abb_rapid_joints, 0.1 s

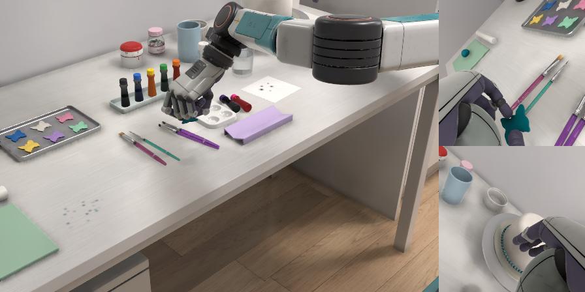R joints 102 13 -72 89 55 -97 68, 622 55 947, 0 0 -100, 100 0 0, 93, tips 15 -10 122, 21 103 119, 4 105 123, -13 105 119, -28 101 98. L joints -14 100 16 106 58 -84 101, 477 561 817, 1 1 -100, -24 -97 -1, 3, tips 18 -30 105, 19 -63 105, 7 -33 73, -8 -29 66, -17 -31 59. Torso joints 229. Camera -329 1218 1400, 62 -58 -53, -68 -73 -1
T_ROB_R: MoveAbsJ [102.0,12.9,-71.6,89.3,54.7,-97.1,68.3], vmax, fine, tool0;
T_ROB_R: g_MoveTo 93.1;
T_ROB_R: Set_thumb [14.8,-9.7,122.0];
T_ROB_R: Set_index [21.3,103.4,119.1];
T_ROB_R: Set_middle [3.9,105.1,122.9];
T_ROB_R: Set_ring [-12.6,105.4,119.5];
T_ROB_R: Set_little [-28.4,101.5,98.4];
T_ROB_L: MoveAbsJ [-14.0,99.6,15.6,106.1,58.2,-83.5,101.4], vmax, fine, tool0;
T_ROB_L: g_MoveTo 2.7;
T_ROB_L: Set_thumb [17.9,-30.2,104.9];
T_ROB_L: Set_index [19.0,-63.0,104.8];
T_ROB_L: Set_middle [6.5,-32.7,72.7];
T_ROB_L: Set_ring [-8.4,-29.4,66.5];
T_ROB_L: Set_little [-17.5,-30.9,59.1];
Set_torso [228.5];

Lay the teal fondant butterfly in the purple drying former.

T_ROB_R: MoveAbsJ [102.1,12.9,-71.6,89.3,54.7,-97.2,68.3], vmax, fine, tool0;
T_ROB_L: MoveAbsJ [-16.6,104.3,16.6,113.3,62.8,-88.1,113.8], vmax, fine, tool0;
T_ROB_L: g_MoveTo 0.0;
T_ROB_L: Set_thumb [17.7,-32.3,103.5];
T_ROB_L: Set_index [19.6,-58.6,102.7];
T_ROB_L: Set_middle [6.5,-32.7,72.5];
T_ROB_L: Set_ring [-8.1,-29.1,65.6];
T_ROB_L: Set_little [-15.9,-31.1,60.5];
Set_torso [227.3];
